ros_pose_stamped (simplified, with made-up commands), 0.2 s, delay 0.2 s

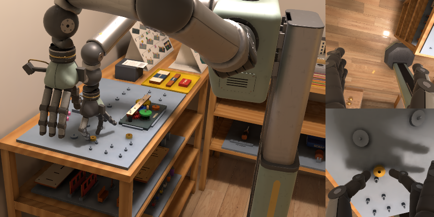R 535 -24 40, -1 -4 -100, -36 -93 4, 35, tips 0 -27 145, 23 98 133, 0 26 147, -23 98 133. L 447 393 326, 0 0 -100, 0 -100 0, 126, tips 0 76 145, 23 -74 147, 0 -74 147, -23 -74 147. Base. Camera 48 1259 806, 16 -89 -43, -98 -21 6
right_pose: {position: {x: 0.5352, y: -0.0242, z: 0.0404}, orientation: {x: 0.983, y: -0.181, z: -0.002, w: 0.021}}
right_gripper: {position: 0.0349}
right_thumb: {thumb_x: 0.0000, thumb_y: -0.0269, thumb_z: 0.1446}
right_index: {index_x: 0.0230, index_y: 0.0983, index_z: 0.1329}
right_middle: {middle_x: 0.0000, middle_y: 0.0257, middle_z: 0.1467}
right_ring: {ring_x: -0.0230, ring_y: 0.0983, ring_z: 0.1329}
left_pose: {position: {x: 0.4472, y: 0.3929, z: 0.3255}, orientation: {x: -1.000, y: 0.000, z: 0.001, w: 0.000}}
left_gripper: {position: 0.1261}
left_thumb: {thumb_x: 0.0000, thumb_y: 0.0757, thumb_z: 0.1449}
left_index: {index_x: 0.0230, index_y: -0.0740, index_z: 0.1466}
left_middle: {middle_x: 0.0000, middle_y: -0.0740, middle_z: 0.1466}
left_ring: {ring_x: -0.0230, ring_y: -0.0740, ring_z: 0.1466}
base: {forward: 0.0000, left: 0.0000, turn_left: 0.000}

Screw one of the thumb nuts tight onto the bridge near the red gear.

right_pose: {position: {x: 0.5358, y: -0.0241, z: 0.0314}, orientation: {x: 0.983, y: -0.181, z: -0.002, w: 0.020}}
right_gripper: {position: 0.0357}
right_thumb: {thumb_x: 0.0000, thumb_y: -0.0275, thumb_z: 0.1447}
right_index: {index_x: 0.0230, index_y: 0.1021, index_z: 0.1291}
right_middle: {middle_x: 0.0000, middle_y: 0.0265, middle_z: 0.1463}
right_ring: {ring_x: -0.0230, ring_y: 0.1021, ring_z: 0.1291}
left_pose: {position: {x: 0.4471, y: 0.3926, z: 0.3257}, orientation: {x: -1.000, y: 0.000, z: 0.001, w: 0.000}}
base: {forward: 0.0000, left: -0.0001, turn_left: 0.000}
